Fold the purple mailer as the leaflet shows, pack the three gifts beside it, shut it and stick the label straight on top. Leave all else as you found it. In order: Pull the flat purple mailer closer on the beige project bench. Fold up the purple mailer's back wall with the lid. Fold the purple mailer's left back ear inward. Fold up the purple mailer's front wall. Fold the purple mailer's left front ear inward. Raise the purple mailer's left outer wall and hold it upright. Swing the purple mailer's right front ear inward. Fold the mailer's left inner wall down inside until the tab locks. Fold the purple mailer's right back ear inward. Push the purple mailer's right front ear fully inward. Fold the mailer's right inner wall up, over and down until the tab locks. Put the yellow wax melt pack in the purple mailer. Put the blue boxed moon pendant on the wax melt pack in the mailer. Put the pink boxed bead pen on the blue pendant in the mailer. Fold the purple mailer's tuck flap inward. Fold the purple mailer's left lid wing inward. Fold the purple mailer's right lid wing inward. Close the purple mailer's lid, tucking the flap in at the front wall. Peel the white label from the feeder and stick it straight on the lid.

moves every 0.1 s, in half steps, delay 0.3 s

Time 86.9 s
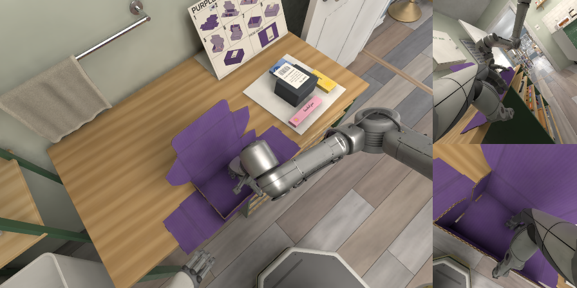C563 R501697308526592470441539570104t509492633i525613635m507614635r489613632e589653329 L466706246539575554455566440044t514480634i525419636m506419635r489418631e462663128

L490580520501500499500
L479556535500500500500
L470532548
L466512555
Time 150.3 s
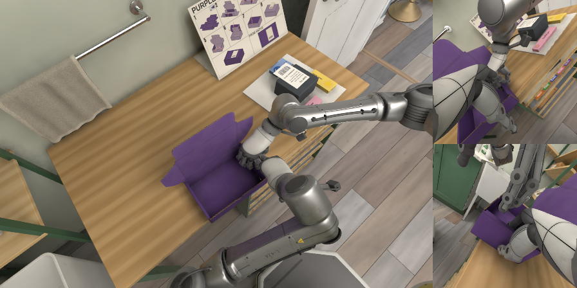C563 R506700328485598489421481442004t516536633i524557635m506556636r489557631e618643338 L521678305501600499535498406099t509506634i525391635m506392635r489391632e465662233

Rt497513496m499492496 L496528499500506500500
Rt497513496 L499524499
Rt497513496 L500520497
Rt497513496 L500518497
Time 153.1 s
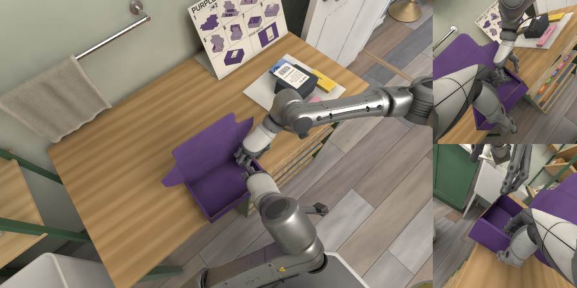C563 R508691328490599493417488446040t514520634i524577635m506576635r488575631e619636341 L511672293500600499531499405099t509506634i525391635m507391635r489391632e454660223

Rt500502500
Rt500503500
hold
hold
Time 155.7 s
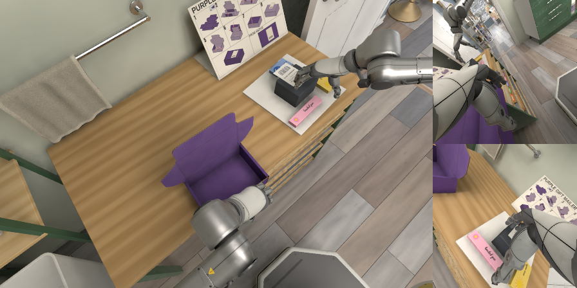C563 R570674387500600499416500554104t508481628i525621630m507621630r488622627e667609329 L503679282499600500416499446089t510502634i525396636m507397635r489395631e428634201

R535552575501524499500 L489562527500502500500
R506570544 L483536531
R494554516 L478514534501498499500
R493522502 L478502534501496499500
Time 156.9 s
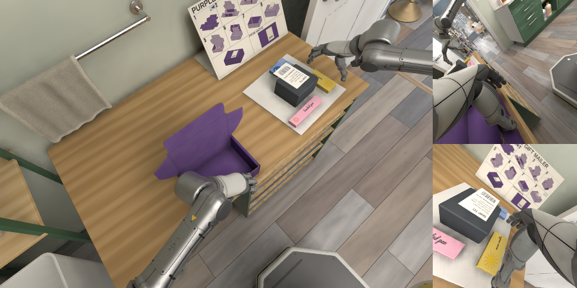C563 R584687414500600500435500576104t508479627i525623628m507624629r488624624e661619332 L492697301500600500409500458089t510502634i525396636m507397635r489395631e434638213

L484444453500510500500
L474418455500504500500t500498500i500501500m500502500r500501500
L460410458500486500500t501495500i500504500m500505500r500505500
L446416464499468499500t501492500i500507500m500508500r500508500
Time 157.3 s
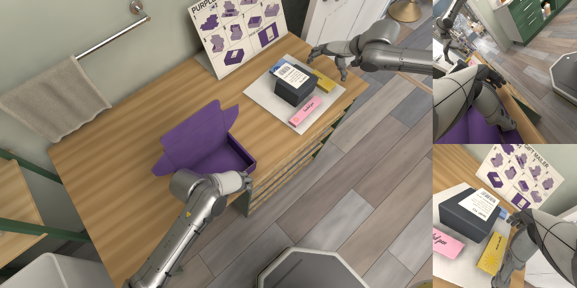C563 R584687414500600500435500576104t508479627i525623628m507624629r488624624e661619332 L489693298499600500408500461089t510502634i525396636m507397635r489395631e431634209

L432438471499450499500t502490500i500510500m500510500r500510500
L425458475500436500500t502490500i500510500m500511500r500510500
L422472478500430500500t502489500i500511500m500511500r500511500
L423474481501428499500t501496500i500509500m500505500r500505500
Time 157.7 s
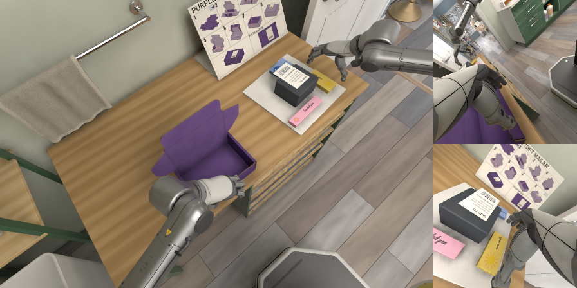C563 R584687414500600500435500576104t508479627i525623628m507624629r488624624e661619332 L480676290499600500414500449077t511495634i525402636m507403635r489402631e424624196

L426474484500428494500t501497500i500504500m500504500r500505500
L427474485501430490500t500497500i500503500r500503500
L430474491501432482500t500493499i500504499m500503499
L433474493503436473500t500500501i500501500m500501500
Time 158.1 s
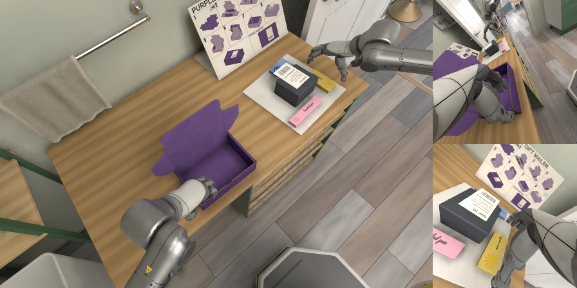C563 R584687414500600500435500576104t508479627i525623628m507624629r488624624e661619332 L464670287500600500449500414055t513485634i525415636m507414635r489412631e422621181

L439474496506438467500t500499500i500501500e504498460
L445476498507440463500t500501500i500499500
L448476501508442459500
L450478501508444456500
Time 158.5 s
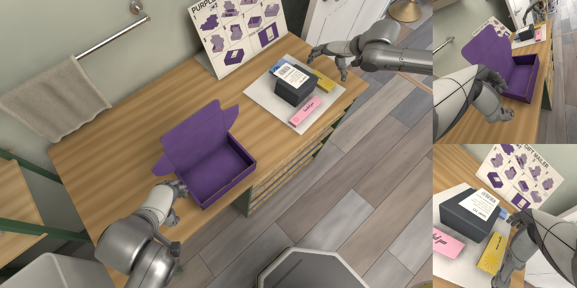C563 R584687414500600500435500576104t508479627i525623628m507624629r488624624e661619332 L450664286515599504495505400049t513482634i525417635m507417635r489415632e423621170

L452478502509446457500
L456478501509450460500
L473486500506466473500
hold
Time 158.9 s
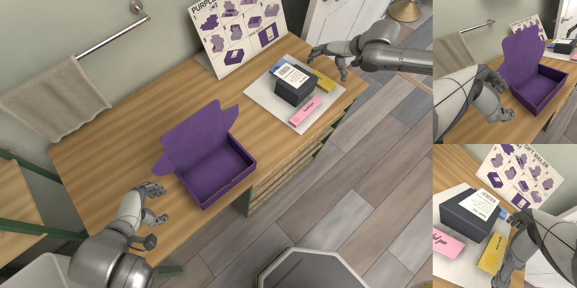C563 R584687414500600500435500576104t508479627i525623628m507624629r488624624e661619332 L440659287539590520537504407049t513482634i525417635m507416635r489415632e424623163

hold
hold
hold
hold
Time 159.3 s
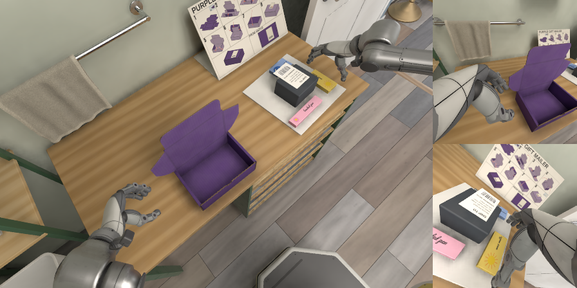C563 R584687414500600500435500576104t508479627i525623628m507624629r488624624e661619332 L436657288548582532555500417049t513482634i525417635m507416635r489415632e425625161

R501496499
L500498497
R501496499
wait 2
R500526497
R500552497500502500500
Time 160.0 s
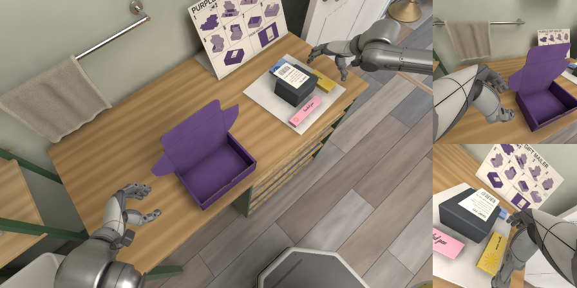C563 R584686414500600500435500576104t508479627i525623628m507624629r488624624e661619332 L436657288548582531555500416049t513482634i525417635m507416635r489415632e425625161

R500560497
R501546499e486524501
R501536499
R501528499
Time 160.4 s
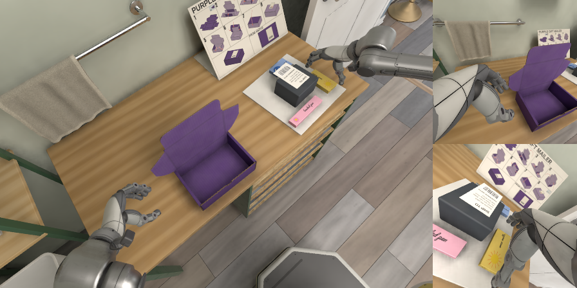C563 R584695414500600499436501577104t508479627i525623628m507624629r488624624e659624331 L436657288548582531555500416049t513482634i525417635m507416635r489415632e425625161

R500516497
R500504497
hold
Rt500502500i500499501m500498501r500499501
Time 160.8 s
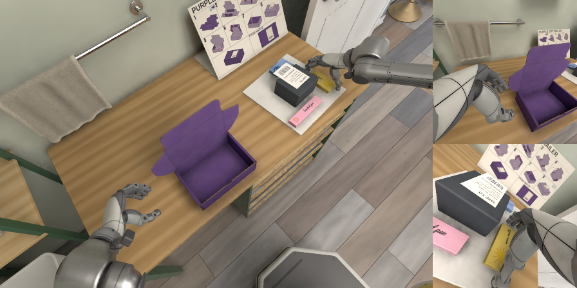C563 R584701414500600500435500576104t508479627i525623628m507624629r488624624e658627331 L436657288548582531555500416049t513482634i525417635m507416635r489415632e425625161

Rt501505502i500496503m500494503r500496503
Rt501505503i500495503
Rt500504503i500494503m500495503r500495503
Ri500494503m500496503r500495503
Ri500496503m500496503r500495503
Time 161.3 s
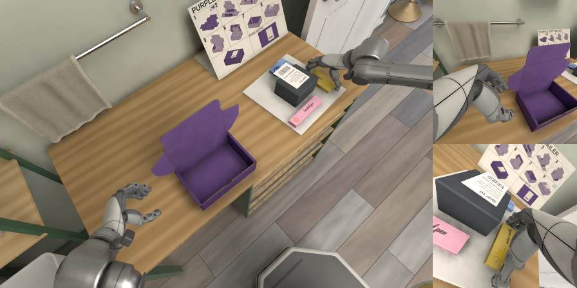C563 R584701414500600500436500576104t508483629i525620631m506619632r488621627e658627331 L436657288548582531555500416049t513482634i525417635m507416635r489415632e425625161

Rt500496497i500496502m500495502r500495503
Rt500499499i500495502m500494501r500495502
Rt500503502i500494502m500495501r500494501
Rt500504502i500497501m500495500r500495500
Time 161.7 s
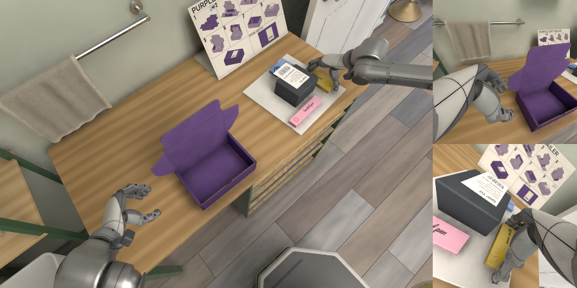C563 R584701414500600500436500576104t508485630i525615634m506614635r488615630e658627331 L436657288548582531555500416049t513482634i525417635m507416635r489415632e425625161

Rt501505503i500496500m500495500r500495500
Rt500503501i500499501m500501500r500495500
Rt500509502i500497501m500500501r500499500
Rt500515503i500495502m500498500r500499500
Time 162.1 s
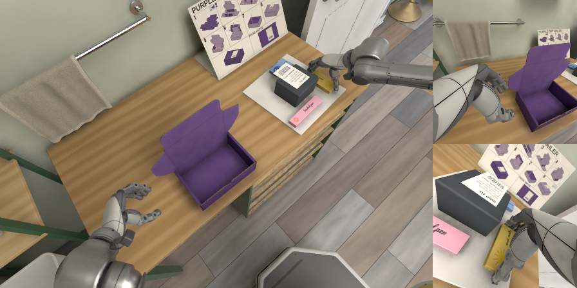C563 R584701414500600500436500576104t508484631i525610635m506608635r488609631e658627331 L436657288548582531555500416049t513482634i525417635m507416635r489415632e425625161

R500494497t500517503i500492502m500496500r500497501
R500474497t499513502i500490502m500495500
R501450499t499512502i499489502m500494500
R501422499t499511502
